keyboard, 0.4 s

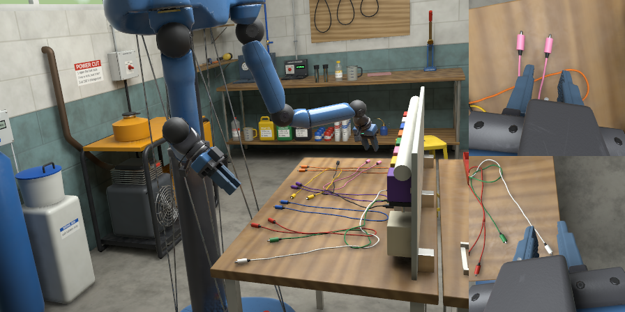R -47 429 1234, 64 73 -22, -32 0 -95, 28. L 557 582 2034, 35 87 36, 72 0 -70, 34. Base. Camera 681, -3 27 96, 100 10 0

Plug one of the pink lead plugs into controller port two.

L> d14 f21 w15
